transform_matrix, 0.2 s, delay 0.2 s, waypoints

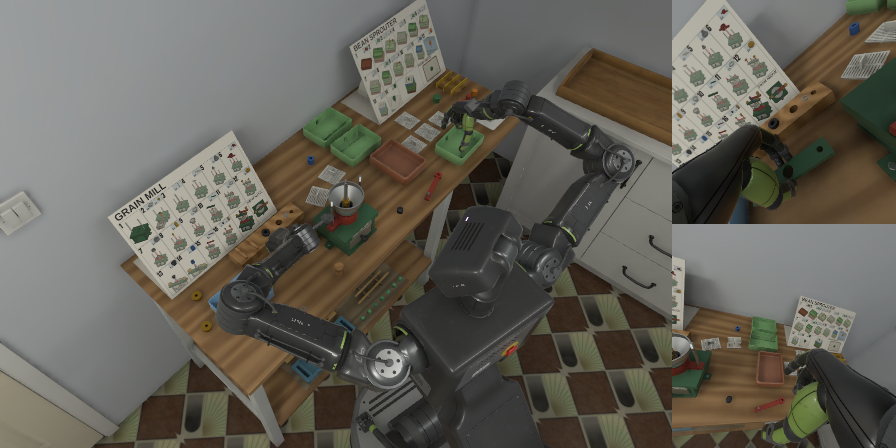R 439 -310 320, 3 25 -97, 98 -18 -1, 53, tips 15 0 125, 15 92 125, 7 44 74, -10 40 66, -21 39 60. L 534 182 36, 0 0 -100, -98 -21 0, 23, tips 15 -27 124, 24 -65 125, 6 -64 125, -10 -42 57, -22 -41 52. Base. Camera -218 490 1287, 49 -31 -81, -55 -83 -1
right matrix: 0.172 0.984 0.035 0.439 0.951 -0.175 0.254 -0.310 0.256 -0.011 -0.967 0.320; gripper: 0.053; thumb: 0.015 0.000 0.125; index: 0.015 0.092 0.125; middle: 0.007 0.044 0.074; ring: -0.010 0.040 0.066; little: -0.021 0.039 0.060
left matrix: 0.213 -0.977 -0.003 0.534 -0.977 -0.213 0.004 0.182 -0.004 0.002 -1.000 0.036; gripper: 0.023; thumb: 0.015 -0.027 0.124; index: 0.024 -0.065 0.125; middle: 0.006 -0.064 0.125; ring: -0.010 -0.042 0.057; little: -0.022 -0.041 0.052
base: 0.000 0.000 0.000

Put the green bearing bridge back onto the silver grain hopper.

right matrix: 0.180 0.983 0.039 0.439 0.949 -0.184 0.256 -0.310 0.259 -0.010 -0.966 0.320; gripper: 0.054; thumb: 0.015 0.001 0.124; middle: 0.007 0.044 0.075
left matrix: 0.213 -0.977 -0.002 0.534 -0.977 -0.213 0.003 0.166 -0.004 0.002 -1.000 0.126; gripper: 0.008; thumb: 0.017 -0.047 0.118; index: 0.023 -0.057 0.122; middle: 0.005 -0.055 0.121; ring: -0.010 -0.041 0.057; little: -0.021 -0.041 0.052
base: 0.000 0.000 -0.001
